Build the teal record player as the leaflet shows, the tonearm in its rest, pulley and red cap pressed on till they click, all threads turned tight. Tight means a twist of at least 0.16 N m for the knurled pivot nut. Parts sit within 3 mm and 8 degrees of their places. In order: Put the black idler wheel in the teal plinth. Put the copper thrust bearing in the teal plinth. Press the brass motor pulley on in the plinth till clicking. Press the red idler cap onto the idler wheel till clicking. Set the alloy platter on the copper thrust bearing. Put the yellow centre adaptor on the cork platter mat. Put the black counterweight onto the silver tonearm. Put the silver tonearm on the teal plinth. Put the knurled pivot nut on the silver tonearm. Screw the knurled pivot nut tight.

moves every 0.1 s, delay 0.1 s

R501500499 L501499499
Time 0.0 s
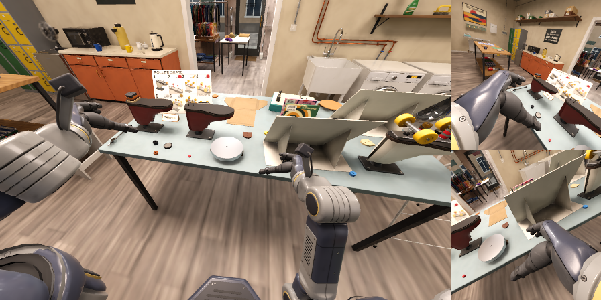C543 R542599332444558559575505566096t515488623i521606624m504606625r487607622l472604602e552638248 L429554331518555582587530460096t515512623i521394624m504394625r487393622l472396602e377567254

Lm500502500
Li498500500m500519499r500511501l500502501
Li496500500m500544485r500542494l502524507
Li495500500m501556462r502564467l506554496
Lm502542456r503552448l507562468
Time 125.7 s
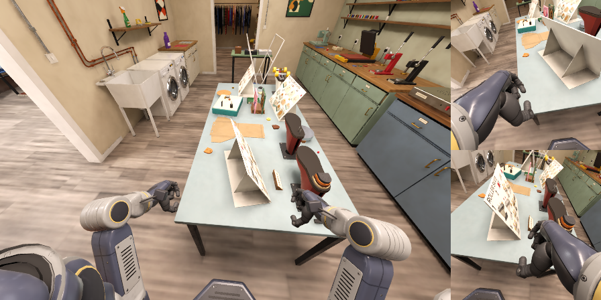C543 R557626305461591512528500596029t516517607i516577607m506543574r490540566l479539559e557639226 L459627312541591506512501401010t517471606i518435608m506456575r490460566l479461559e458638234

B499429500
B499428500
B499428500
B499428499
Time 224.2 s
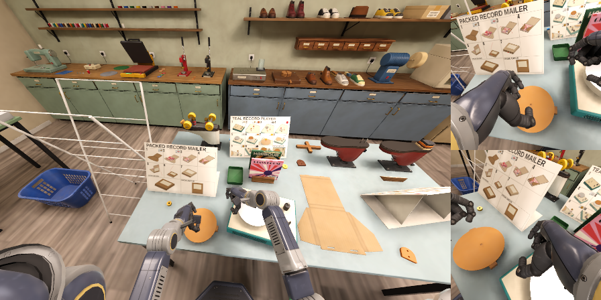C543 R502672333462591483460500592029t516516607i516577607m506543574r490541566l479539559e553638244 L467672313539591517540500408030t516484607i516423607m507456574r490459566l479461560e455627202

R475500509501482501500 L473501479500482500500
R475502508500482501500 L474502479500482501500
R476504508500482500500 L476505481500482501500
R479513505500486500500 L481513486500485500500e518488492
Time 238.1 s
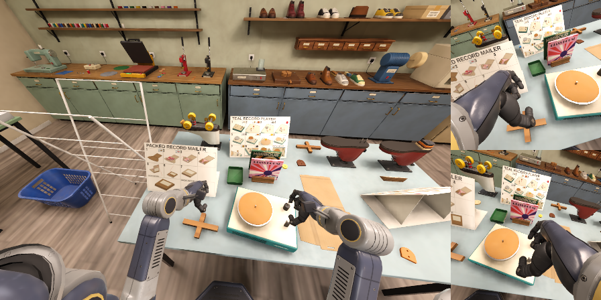C543 R558632307461591512528500596028t516517607i516577607m506543574r490541566l479539559e552638222 L480643322541591500499501400030t516484607i516423607m507456574r490459566l479461560e449638230

R499490495 L464472482500493501500
L467474482500493500500
R500499499 L474480486499495500500
L482486490499497500500
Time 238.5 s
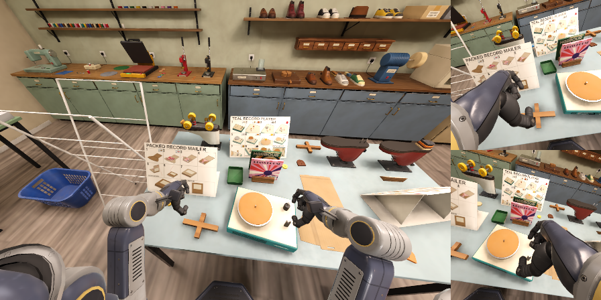C543 R558627305461591512528500596028t516517607i516577607m506543574r490541566l479539559e552638226 L465631314541591505511501401030t516484607i516423607m507456574r490459566l479461560e452638230

L491493495
hold
hold
L500499499
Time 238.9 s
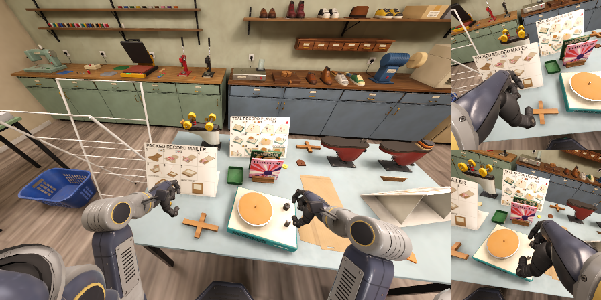C543 R558627305461591511528500596028t516517607i516577607m506543574r490541566l479539559e552639226 L460627312541591506513500401030t516484607i516423607m507456574r490459566l479461560e452638233

hold
B502498500
B509492499
B518485499
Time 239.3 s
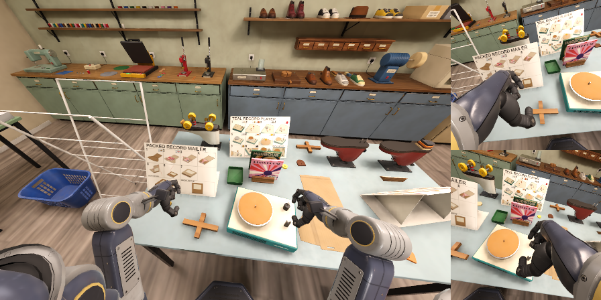C543 R558627305461591512528500596028t516517607i516577607m506543574r490541566l479539559e554639227 L460627312541591505513500401030t516484607i516423607m507456574r490459566l479461560e454639235

B527477498
L505501504500500501500 B535470498
B541464497
B546460497
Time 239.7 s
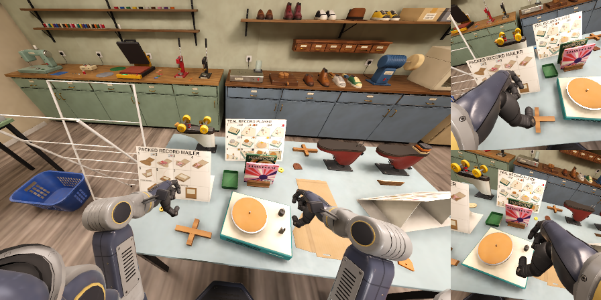C543 R559627305461591512528500596028t516517607i516577607m506543574r490541566l479539559e554639227 L461627313541591506513501401030t516484607i516423607m507456574r490459566l479461560e453639234

B548459497
B548459497
B546460497
B542463497
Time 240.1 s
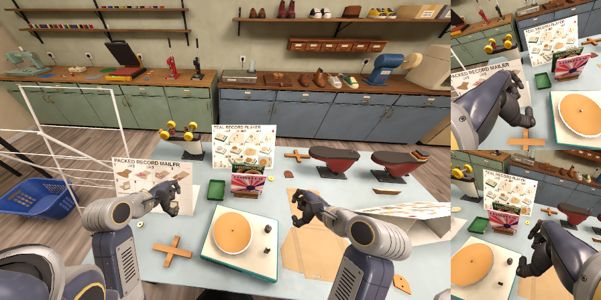C543 R558627305461591511528500596028t516517607i516577607m506543574r490541566l479539559e554638228 L460627312540591506513500401030t516484607i516423607m507456574r490459566l479461560e454638235

B537468498
B530474498
B522481499
B512490499
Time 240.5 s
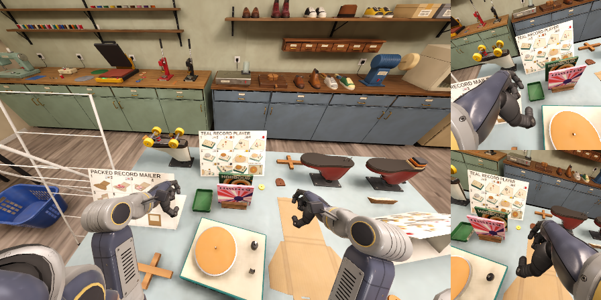C543 R557627304461591511528500596028t516517607i516577607m506543574r490541566l479539559e551638225 L460627311540592506513500401030t516484607i516423607m507456574r490459566l479461560e451638231

hold
hold
hold
hold
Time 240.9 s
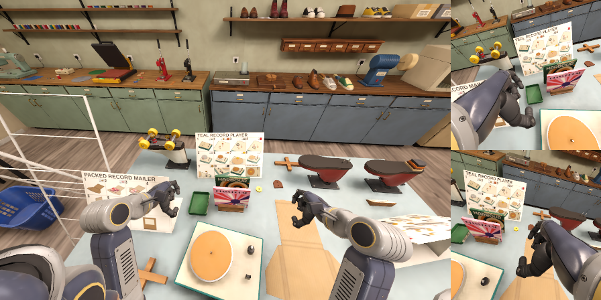C543 R558627304461591512528500596028t516517607i516577607m506543574r490541566l479539559e553638226 L460627312540591506513501401030t516484607i516423607m507456574r490459566l479461560e452638232

hold
hold
hold
hold
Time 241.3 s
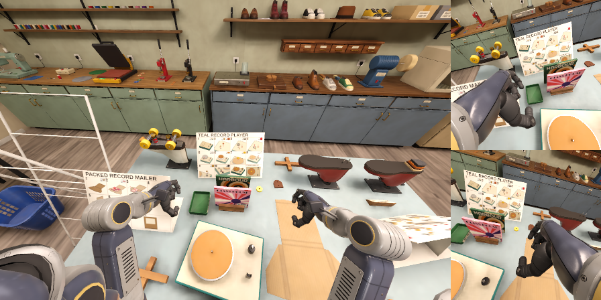C543 R558627305461591511528500596028t516517607i516577607m506543574r490541566l479539559e552638226 L460627312540591506513500401030t516484607i516423607m507456574r490459566l479461560e452638232

hold
R499501498 L499501498
R500506500e500507501 L500506500e500507501
R500514500e500516502 L501514500e500516502
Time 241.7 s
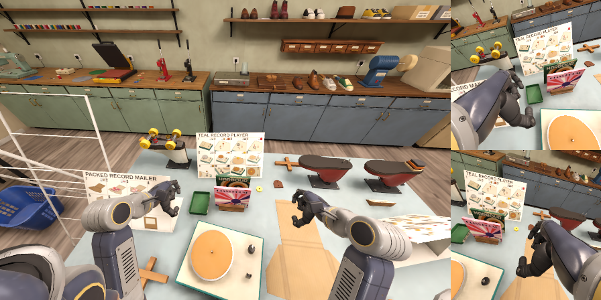C543 R558628305461591511528500596028t516517607i516577607m506543574r490541566l479539559e553639226 L460627312540591506513501401030t516484607i516423607m507456574r490459566l479461560e452639233

R501521499e500521499 L500522499e500521499
R500526499e500521494 L500526499e500521494
R499525499e499520494 L500525498e500520495
R499522498e499520497 L500522498e501520497
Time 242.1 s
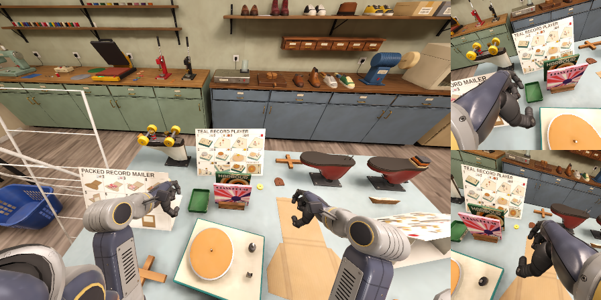C543 R558628305461591511528500596028t516517607i516577607m506543574r490541566l479539559e552638224 L460628312540591506513500401030t516484607i516423607m507456574r490459566l479461560e452638231

R500519498e500520501 L500519499e500520501
R500518499e501521503 L500518499e499521503
R500513500e501522510 L500513499e499522509
R500506499e501513509 Le499513508
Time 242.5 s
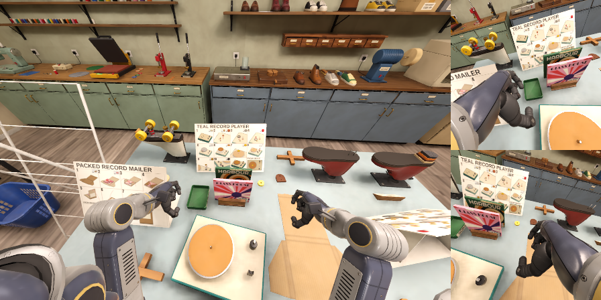C543 R558628305461591511528500596028t516517607i516577607m506543574r490541566l479539559e552640225 L460628312540591506513500401030t516484607i516423607m507456574r490459566l479461560e452639232

hold
hold
R500500498
hold
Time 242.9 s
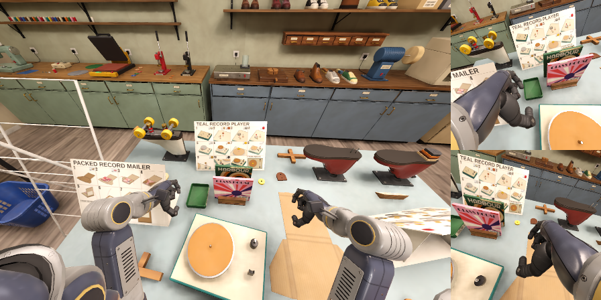C543 R558627305461591511528500596028t516517607i516577607m506543574r490541566l479539559e552639226 L460627312540591506513501401030t516484607i516423607m507456574r490459566l479461560e452638233

R500501501
R499506509500499499500
R498512518500498499500
R497518527500497499500
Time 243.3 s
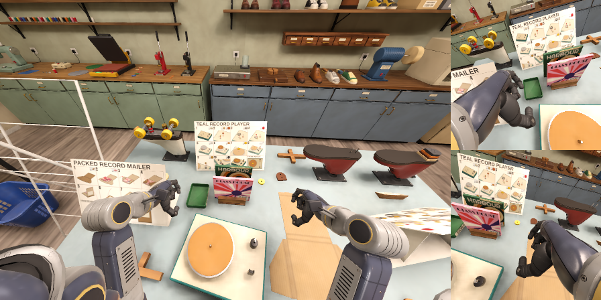C543 R558629308461592511527500596028t516517607i516577607m506543574r490541566l479539559e553639228 L460627312540591506513500401030t516484607i516423607m507456574r490459566l479461560e452638233

R497523534500496498500 L500500499
R496526539500496497500
R496527540500496497500
R496526540500496497500
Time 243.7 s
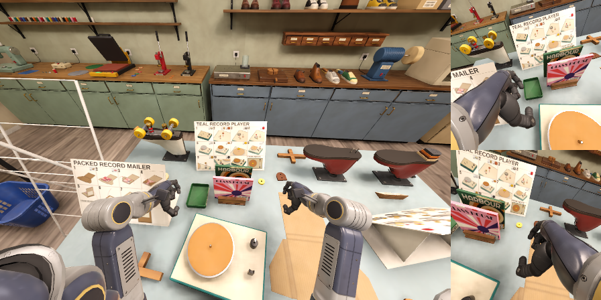C543 R556640323464593507521500598028t516517607i516577607m506543574r490541566l479539559e554639235 L460627312540591506513500401030t516484607i516423607m507456574r490459566l479461560e452638233

R496526540501496497500
R496526540501496498500
R495526540500496498500
R496527540500496497500
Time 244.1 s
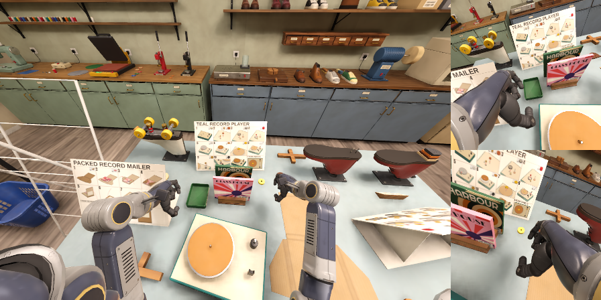C543 R554651341466594505514500599028t516517607i516577607m506543574r490541566l479539559e554638247 L460627312540591506513500401030t516484607i516423607m507456574r490459566l479461560e452638233

R496527540501496497500
R496527540501496497500
R497528538500497497500
R499531532
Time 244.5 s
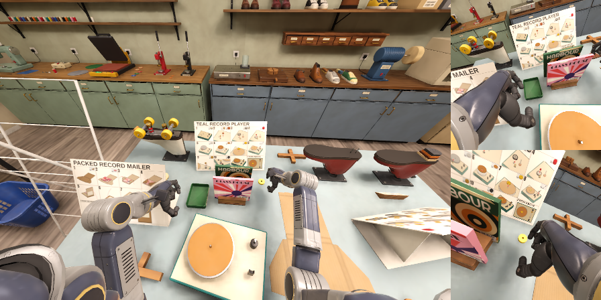C543 R552664359470595502508501600028t516517607i516577607m506543574r490541566l479539559e554634259 L460627312540591506513500401030t516484607i516423607m507456574r490459566l479461560e452638232

R501532525
R502526517
R502518511
R501509505501500500500
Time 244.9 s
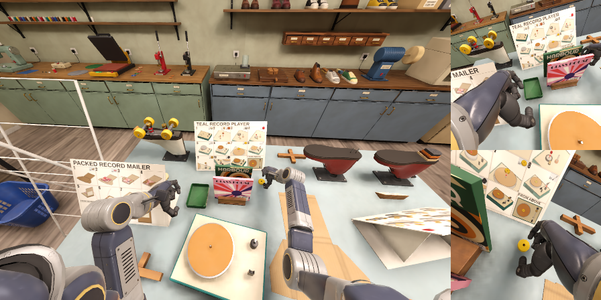C543 R552676369471596501507501600028t516517607i516577607m506543574r490541566l479539559e555632266 L460627312540591506513500401030t516484607i516423607m507456574r490459566l479461560e452638232

R500502500501500500500
R500499499
hold
R500501500
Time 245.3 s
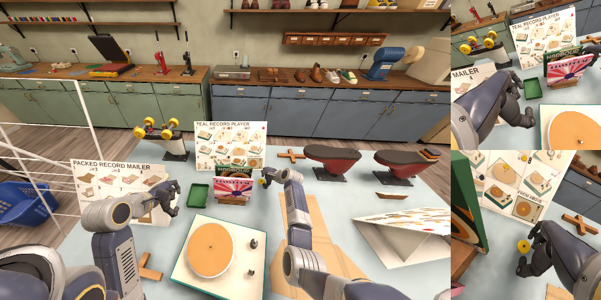C543 R552678370471596502507500600028t516517607i516577607m506543574r490541566l479539559e555632266 L460627312540591506513500401030t516484607i516423607m507456574r490459566l479461560e452638232

R500507504
R501513508
R501515508
R501516506
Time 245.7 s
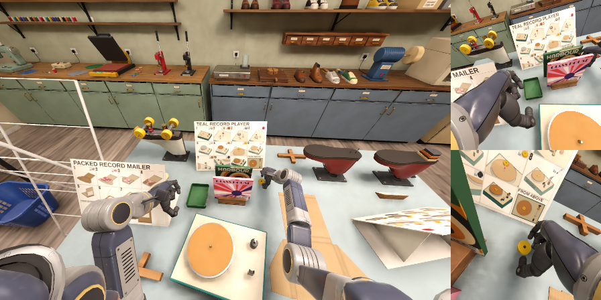C543 R552681372471596502507500600028t516517607i516577607m506543574r490541566l479539559e555631268 L460627312540591506513500401030t516484607i516423607m507456574r490459566l479461560e452638232

R501513504
R500510500
R500505499
hold
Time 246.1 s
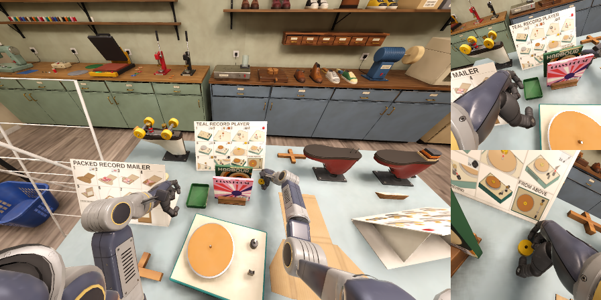C543 R553687374471596502507500600028t516517607i516577607m506543574r490541566l479539559e555629270 L460627312540591506513500401030t516484607i516423607m507456574r490459566l479461560e452638232

R500501499
hold
Rt500505500i500496500
Ri500495500
R500500499t500505500
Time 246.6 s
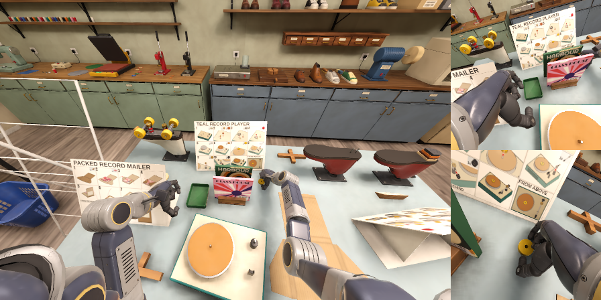C543 R553687374471596502507500600027t517518607i516576607m506543574r490541566l479539559e556629271 L460627312540591506513500401030t516484607i516423607m507456574r490459566l479461560e452638233

Rt500503500i501495500
R499499499i501495500
Ri501495500
Rt500500499i500499499
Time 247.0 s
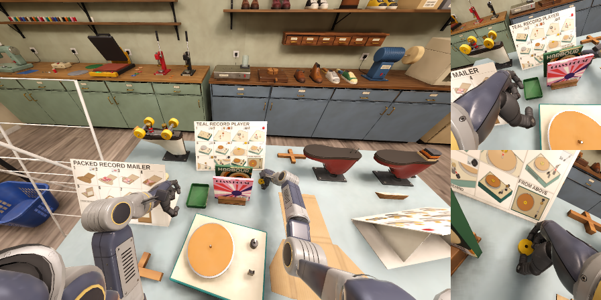C543 R553687374471596502507500600020t517522607i517570608m506543574r490541566l479539559e555629271 L460627312540591506513500401030t516484607i516423607m507456574r490459566l479461560e452638232

Rt500503499i500497498m500500497r500500497l500500498
Rt500502499i500498498l501500497
R501499499501500500500t500503499i500496499m500500497
Rm500500497r499500497l501500497
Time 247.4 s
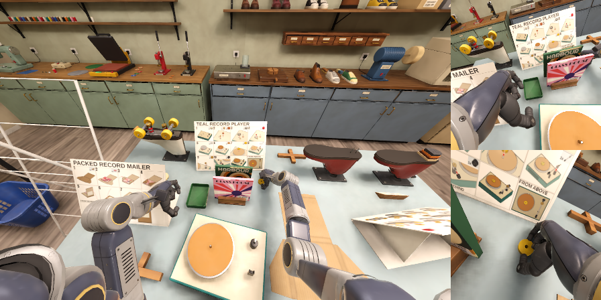C543 R553687374471596502507500600019t517523606i517569607m506543572r491541564l479539557e555629270 L460627312540591506513500401030t516484607i516423607m507456574r490459566l479461560e452638232

Rm500500497
Rm500500497r500500497l500500498
R499498499
R499494498m500500497r500501498l500501499
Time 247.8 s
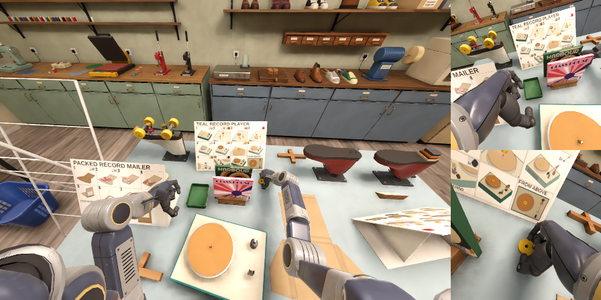C543 R553687374471596503507499600018t517523606i517570607m506544568r490540561l479539555e555629270 L460627312540591506513500401030t516484607i516423607m507456574r490459566l479461560e452638232

R500487496
R500478490
R498472483m500501499r500501499l500501499
R497464477i501495499
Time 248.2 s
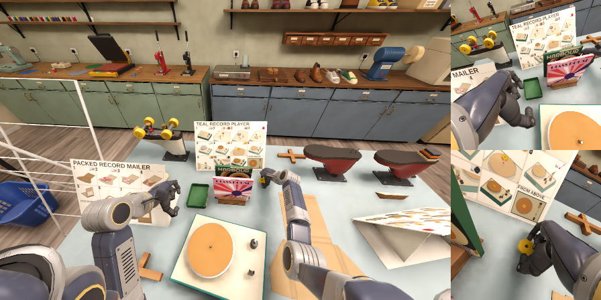C543 R553680371471596503507499600018t517523606i517570607m506544566r490541559l479540554e555632265 L460627312540591506513500401030t516484607i516423607m507456574r490459566l479461560e452638232

R496461471t501503499i501494498m500501499r500501498l500501499
R493467464499497500500t501504499m500501498l500501498
R489477458499494500500t500505499i501493498r500501498
R486485453500492500500t500506498i501492497
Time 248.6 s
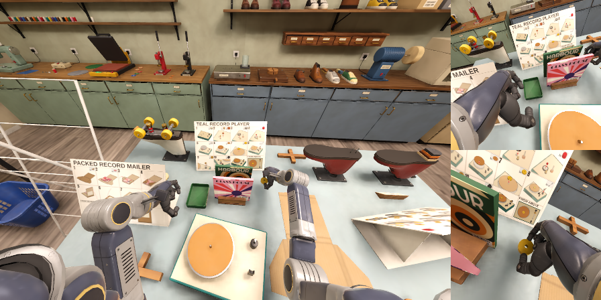C543 R550666358471596502505499600019t517523606i517569608m506545564r490542557l478541552e554636254 L460627312540591506513500401030t516484607i516423607m507456574r490459566l479461560e452638232

R484489450500491501500t500507498
R483491450499491501500i501492497
R481491452499491500500r499500499
R478490454499491500500
